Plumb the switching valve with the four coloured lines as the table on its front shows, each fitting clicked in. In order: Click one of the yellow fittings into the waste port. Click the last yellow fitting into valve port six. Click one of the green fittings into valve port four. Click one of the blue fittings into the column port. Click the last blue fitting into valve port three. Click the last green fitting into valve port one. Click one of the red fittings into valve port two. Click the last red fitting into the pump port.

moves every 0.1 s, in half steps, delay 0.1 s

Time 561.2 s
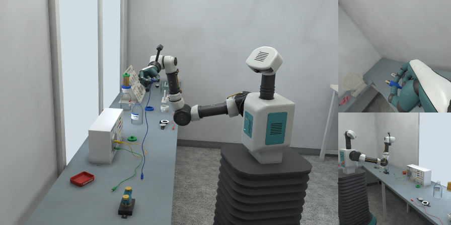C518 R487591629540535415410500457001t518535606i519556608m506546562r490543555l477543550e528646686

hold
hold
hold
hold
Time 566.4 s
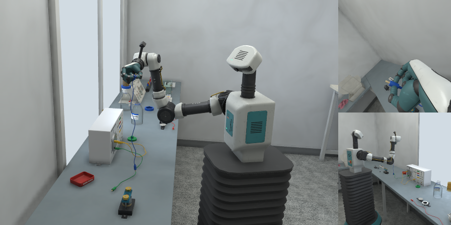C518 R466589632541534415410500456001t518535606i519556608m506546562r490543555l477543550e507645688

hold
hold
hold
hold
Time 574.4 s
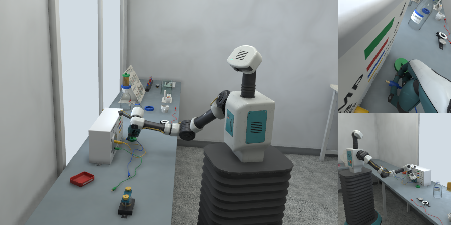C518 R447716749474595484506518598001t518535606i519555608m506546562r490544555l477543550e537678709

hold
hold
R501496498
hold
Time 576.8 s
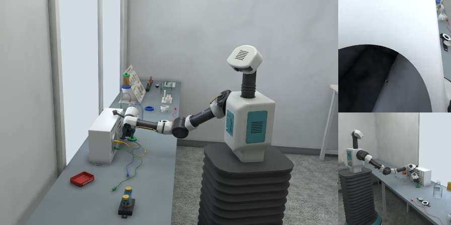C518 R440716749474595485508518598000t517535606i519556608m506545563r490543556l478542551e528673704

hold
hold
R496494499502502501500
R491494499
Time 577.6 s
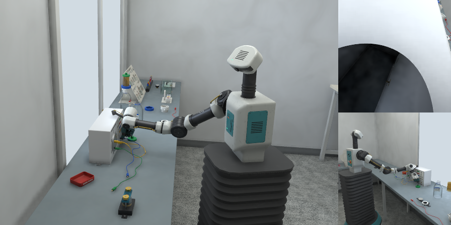C518 R439716749474595486511517598000t517536606i519556608m506545563r490543556l478542551e525671702

R491492499
R491494499
hold
hold
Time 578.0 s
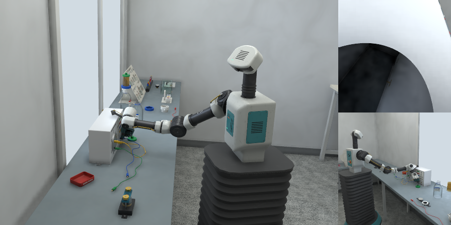C518 R438716749473595487512517598000t516536605i519556608m506545563r490543556l478542551e524670701

hold
hold
R498494499
R504494498
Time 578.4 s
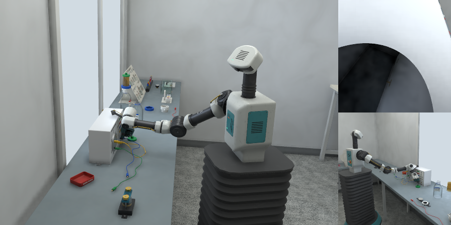C518 R438716749473595487512517598000t516536605i519556608m506545563r490543556l478542551e524670701

R508496496
R510496497
R510496497
hold
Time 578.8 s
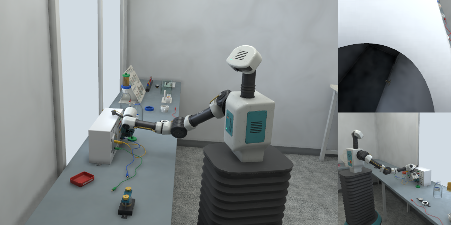C518 R439716749473595486512517598000t518536606i519556608m506545563r490543556l478542551e526672702

R507496498501500498500
hold
hold
hold
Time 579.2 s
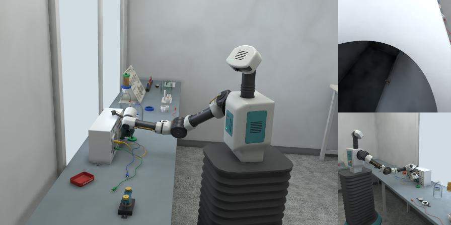C518 R439716749473595487512517598000t518536606i519556608m506545563r490543556l478542551e526672702

hold
hold
hold
hold
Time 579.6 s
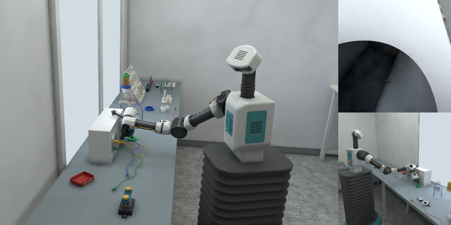C518 R439716749474596487512517598000t519536606i519556608m506545563r490543556l478542551e526672702

hold
hold
hold
hold
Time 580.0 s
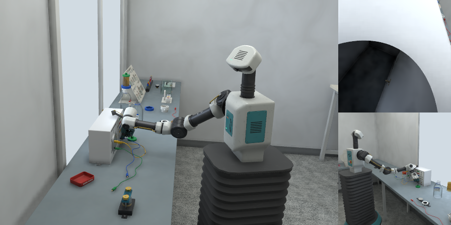C518 R439716749474596487512517598000t519536606i519556608m506545563r490543556l478542551e526672702

hold
R504494498
hold
hold
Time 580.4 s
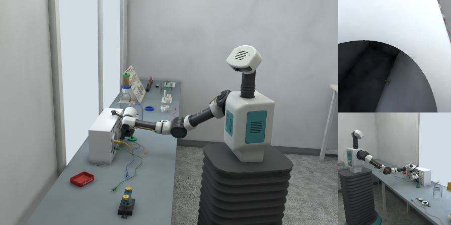C518 R439716749474596487512517598000t518536606i519556608m506545563r490543556l478542551e526672702

hold
R504496498
hold
hold
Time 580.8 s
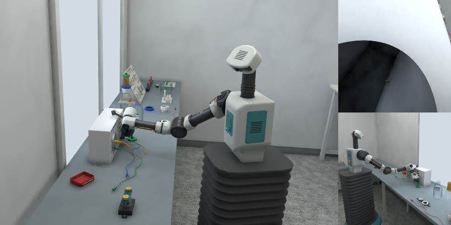C518 R439716749474596487512517598000t518536606i519556608m506545563r490543556l478542551e526672702

hold
hold
hold
hold
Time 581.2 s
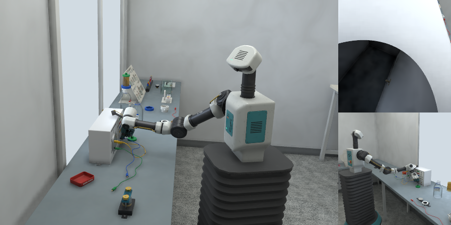C518 R439716749474596487512517598000t519536606i519556608m506545563r490543556l478542551e526672702

hold
hold
Rt502518489i504481487
Rt500503498i501496498
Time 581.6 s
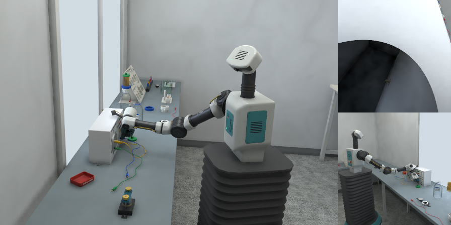C518 R439716749474596487512517598000t518536606i519556608m506545563r490543556l478542551e526672702

Rt500498500i500501500
Rt500496500i499503500
Rt500494500i499507499m500500502r500499501l500499501
Rt499494500i499507499m500499506r500498504l500500503
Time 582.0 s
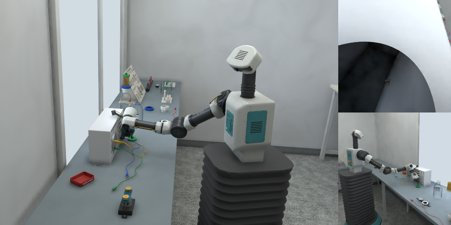C518 R439716749474596487512517598005t518533606i518559608m506545563r490543556l478542551e526672702

Rt499498501i499504500m500498507r500499503l500499503
R501494498m500499507r500499506l501497504
R503492500i500499500m500500505r500499505l501498504
R507486500t500501500i500499500m500501504r500499505l501499503
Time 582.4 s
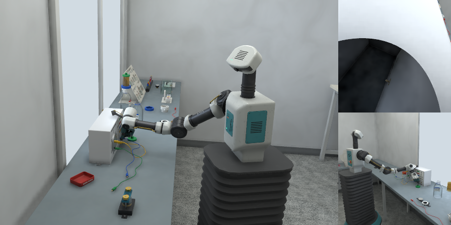C518 R439716748474596487512517598010t518529607i517565608m506543571r490541562l478539556e526672702

R519478501r500500502
R532466501m500500501r500500502l500500502
R547458500
R567452500
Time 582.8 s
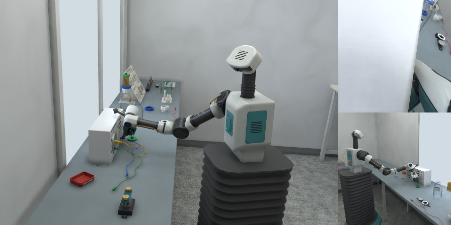C518 R443712749473596487512517598009t518530607i518564608m506544574r490540566l479539559e529673705

R579452491499496502500
R578452478499488502500
R564452460500476500500
R539452440502464501500
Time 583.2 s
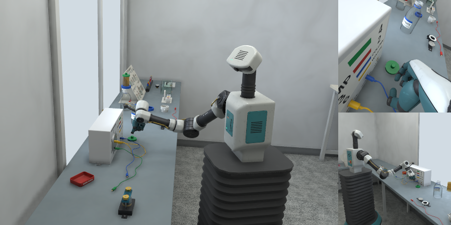C518 R457703747473595486507517598009t518530607i518564608m506543574r490540566l478539559e544677718

R517452423502454504500
R502452410502446504500
R494450406502442504500
R492452405502442504500
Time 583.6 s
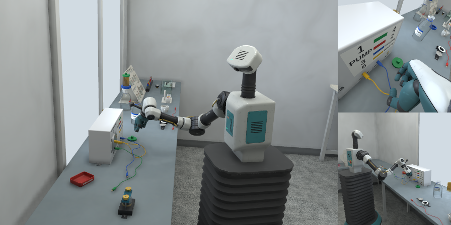C518 R460694731476595480475514596009t518530607i518564608m506543574r490540566l478539559e553677724

R491452407501442506500
R490456406501440506500
R490464406502440507500
R491482404502442507500
